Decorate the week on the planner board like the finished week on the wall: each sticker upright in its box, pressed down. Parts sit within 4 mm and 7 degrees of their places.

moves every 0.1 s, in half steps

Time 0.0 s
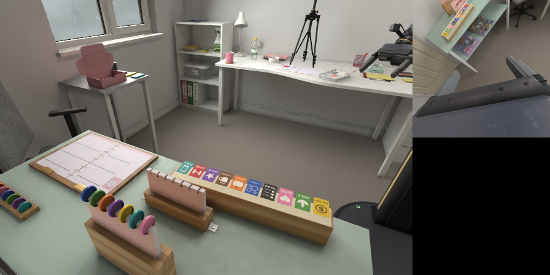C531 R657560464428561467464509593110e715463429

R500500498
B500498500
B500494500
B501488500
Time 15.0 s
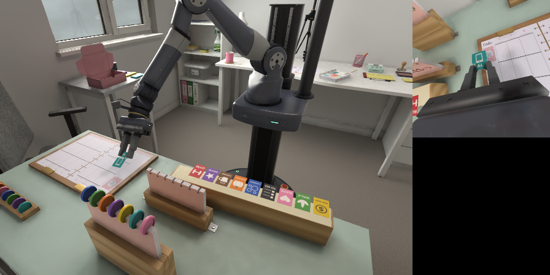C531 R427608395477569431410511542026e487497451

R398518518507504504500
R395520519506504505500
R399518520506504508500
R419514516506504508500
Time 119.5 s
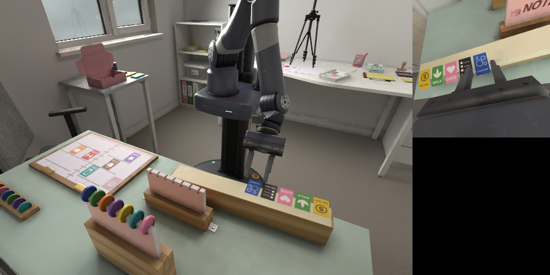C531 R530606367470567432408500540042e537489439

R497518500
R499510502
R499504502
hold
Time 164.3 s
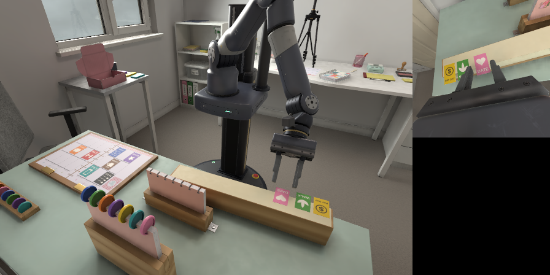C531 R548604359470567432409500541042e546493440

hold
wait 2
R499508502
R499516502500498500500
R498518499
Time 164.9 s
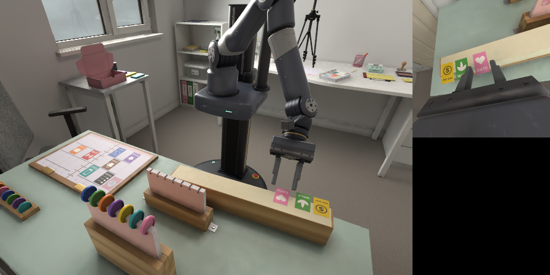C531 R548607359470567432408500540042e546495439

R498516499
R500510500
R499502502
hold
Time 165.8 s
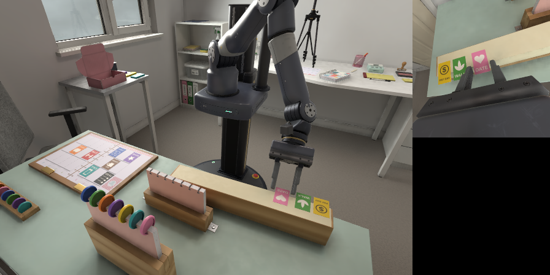C531 R547610358470567432408500540042e547497437

R499506502
hold
hold
R497500503500500500484
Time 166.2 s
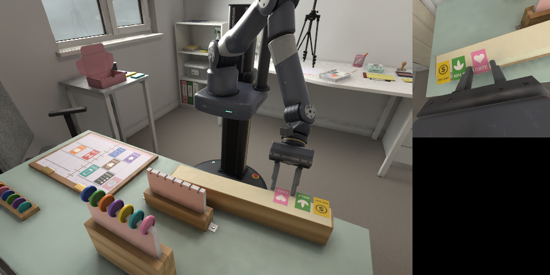C531 R547610358470567432408500540042e547498436

hold
R499498502
hold
hold
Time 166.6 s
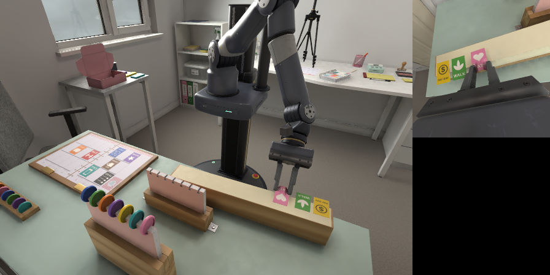C531 R547610358470567432408500540026e547498436

hold
hold
R499498502497500500500
hold
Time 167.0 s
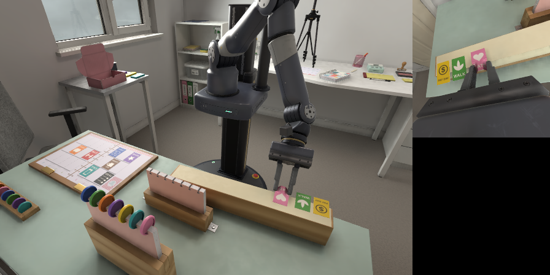C531 R547610358470566431408500540026e547498436

hold
hold
R500494503
R500488503
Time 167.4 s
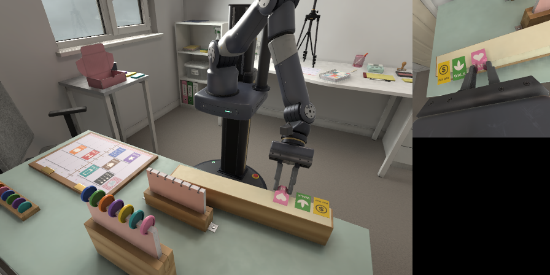C531 R547610358470566431408500540026e547498437

R499478502
R499468502
R499460502501500498500
R499460502
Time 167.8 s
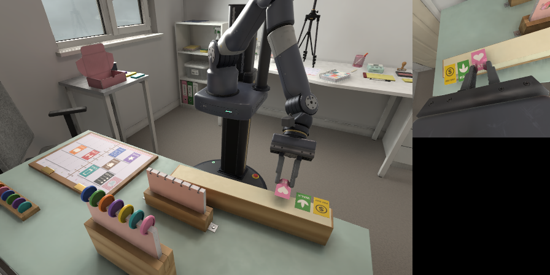C531 R547603358471567431408500540026e545493439

R499470502
R499480502
hold
hold
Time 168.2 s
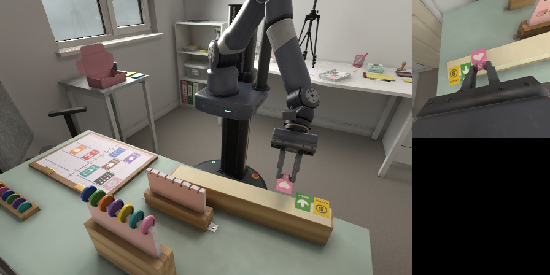C531 R547599359471567432408500540026e544490442

hold
hold
hold
R475492507502502501500
R446486514503504503500
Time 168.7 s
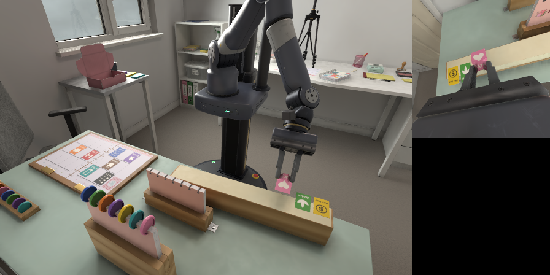C531 R546599359470567432408500540026e543489442

R418478518506508502500
R402476524509510502500
R397474527509510502500
R393474529507510501500
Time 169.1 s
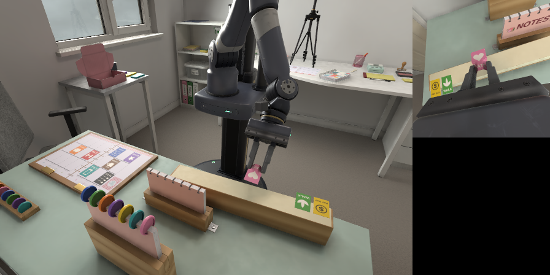C531 R526594364465570438411496546026e533483445

R394474530507508501500
R396476531507506501500
R397476533506506500500
R398478535
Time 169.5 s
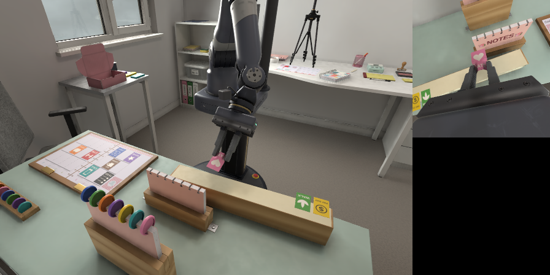C531 R503589370462573443414494550026e520476450

R398480535503502500500
R398482535504502498500
R398484535
R398488535501498498500
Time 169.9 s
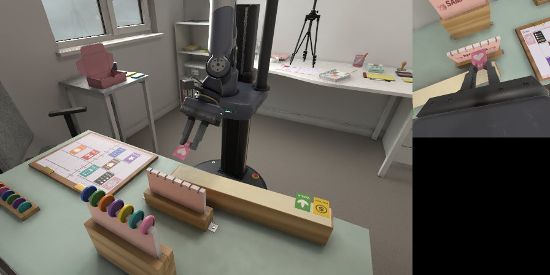C531 R480585378462575445414493551026e508471457

R400496535503496497500
R399502537503496497500
R401508541504494498500
R407514543504494498500
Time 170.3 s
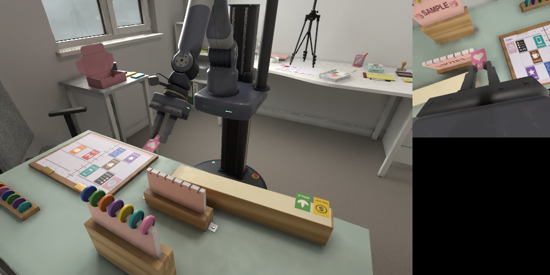C531 R458586386466577446412494547026e496471461

R429514536503496497500
R449512528503498497500
R459510523501498498500
R462510522501498498500
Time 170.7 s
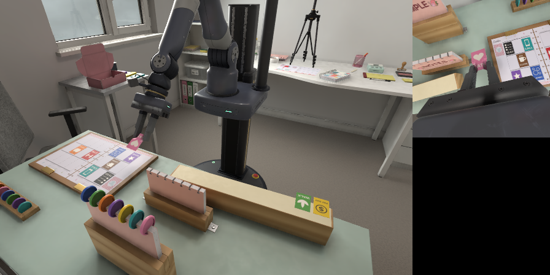C531 R445589392469579447411495544026e488472463

R451518532501498498500
R434526546503496497500
R419532557502496494500
R419536562502498494500
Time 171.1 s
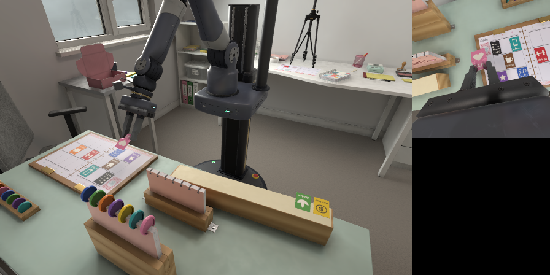C531 R431594401473581447409497542026e477475465

R422540565502498494500
R425538565502500494500
R427540566
R427542566500502497500
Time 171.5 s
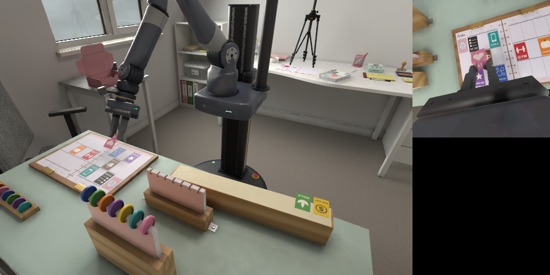C531 R414603416477582448409500541026e463482470

R429540566
R428538567497504500500
R428538567496506502500
R427538569496506502500
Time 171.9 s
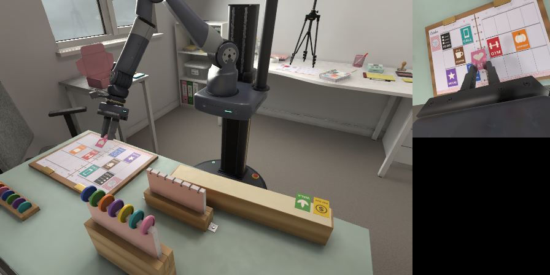C531 R400611429476582448410501543026e449490477

R433534561496506505500
R449524546
R465514531499504504500
R479508518
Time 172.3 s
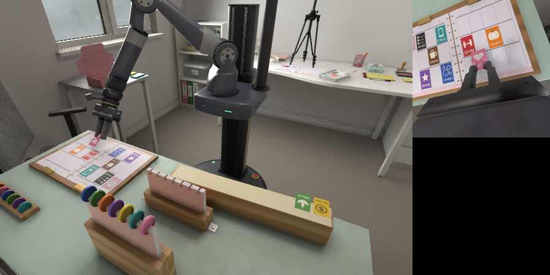C531 R386618441472580446411500547026e441498483

R491504511
R496500505
R499498502
hold
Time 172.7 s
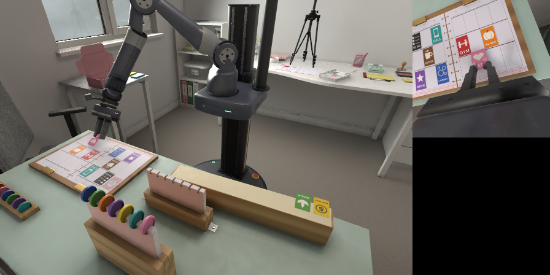C531 R384619442471580447412500547026e441498484

R502500501
hold
hold
hold
R500498500499500502500
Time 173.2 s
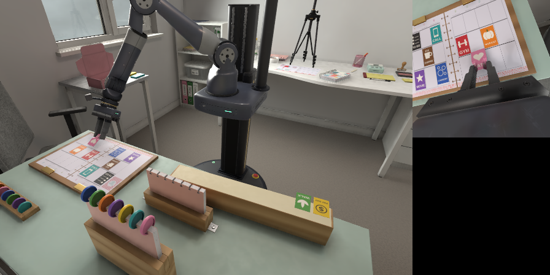C531 R384619443471579447412500547026e440499484

R500500500
R503510500
R504518501
R503516500
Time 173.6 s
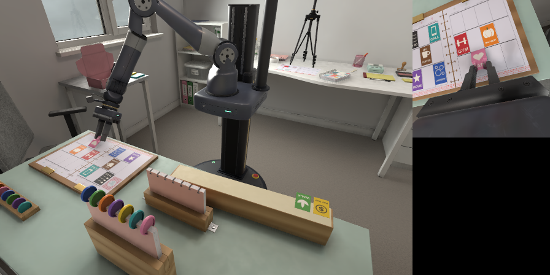C531 R384622443471579446412500547026e439500484

R502508501
hold
hold
hold
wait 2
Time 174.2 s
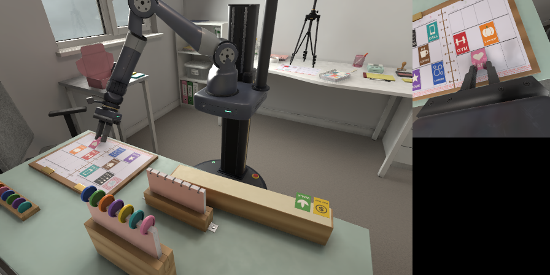C531 R384623443471579446412500547026e439501484

R504498498
hold
hold
hold
R500498500500500500516
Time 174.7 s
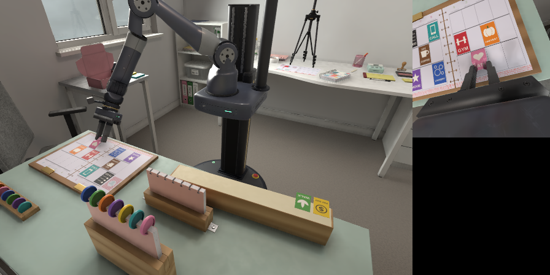C531 R385623442471579446412500547026e439501484

hold
R502500501
hold
hold
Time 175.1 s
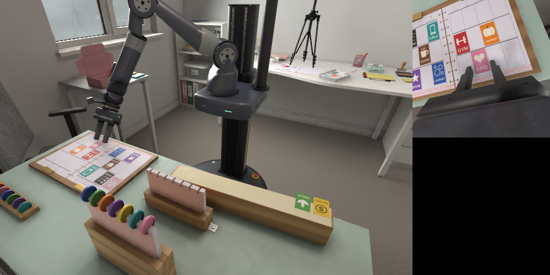C531 R385623442471579446412500547042e439501484

hold
R502494501
R502490501
R500490500
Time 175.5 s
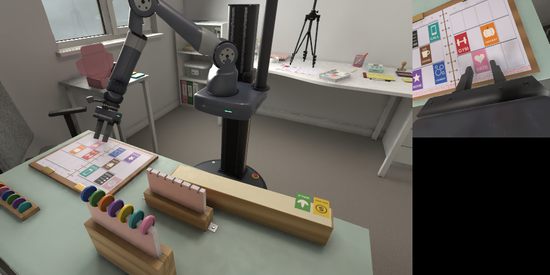C531 R385621443471579446412500547042e439500484

R501494498
hold
hold
hold
R500496500502502501460
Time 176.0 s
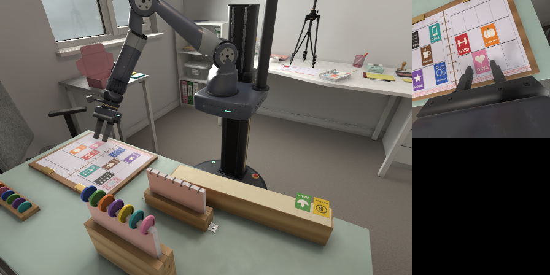C531 R385621442471579446412500547042e440500484

R500496497502502501460
R500498494501500498465
R498504496
R498514499
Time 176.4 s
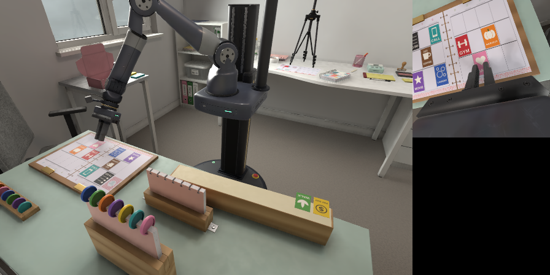C531 R384621441471580447412500548009e440500483

R502522501
R502514501
R502508501
R500498500
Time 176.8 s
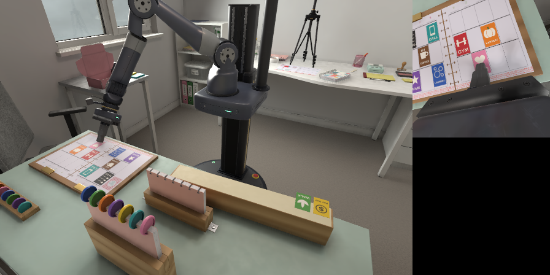C531 R384623441471579447412499547000e439502483

R498490496
R493488486
R490494478
R492508482
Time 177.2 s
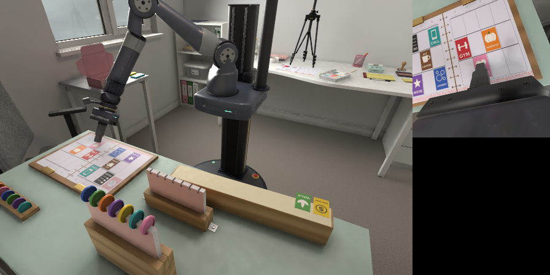C531 R383622438471580447412499547000e439501481

R497516492
R498512499
R500508500
R500498497
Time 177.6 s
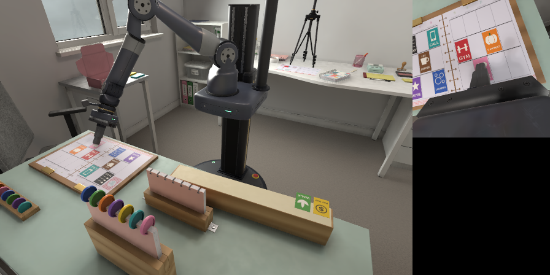C531 R382623437471580447412499547000e439503481

R498490496
R493488486
R490494478
R492508482
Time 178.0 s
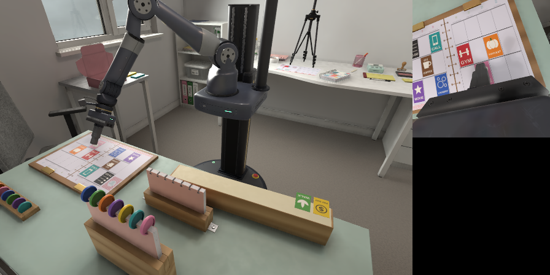C531 R381622434471580447412499547000e439503479

R497516492
R500510500
R500508500
hold
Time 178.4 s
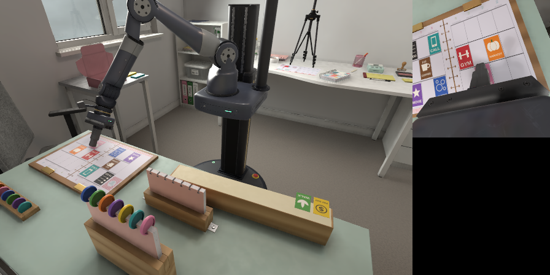C531 R380623433471580447412500547000e439504478

hold
R500494500
R503482497
R517472483
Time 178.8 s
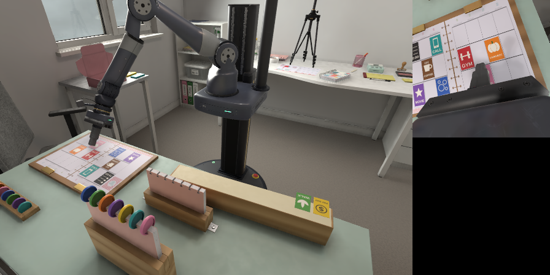C531 R380621433471580447412500548000e439503478

R536472465503498500540
R551466444504498498540
R558458431504498501540
R559452424502500504535
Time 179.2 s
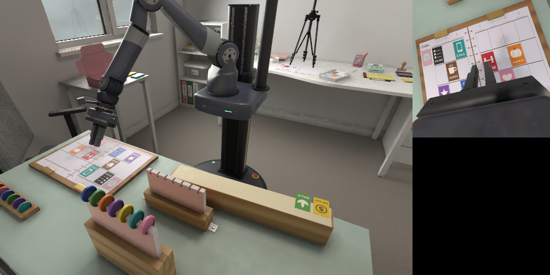C531 R392613419471581449411498546021e448495472

R557452420500502506500
R556452421499502507500
R558452421498502509500
R560452422498502509500
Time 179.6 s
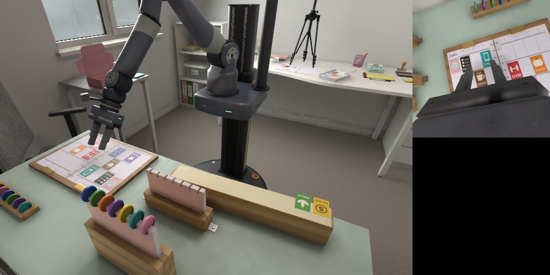C531 R404603402466579449413493548043e460488463

R564452420495502509500
R567456426495502509500
R570458429495502509500
R575460430493502508500
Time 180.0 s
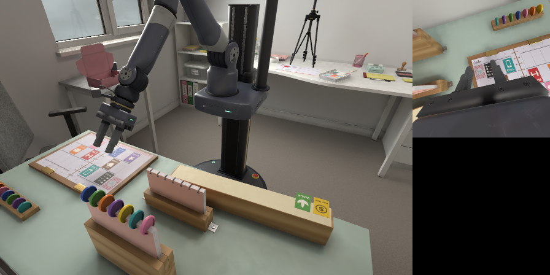C531 R419593385460574447414489550043e473483456

R578464435492504506500
R584466438492502506500
R588468442493500505500
R591472447492502503500
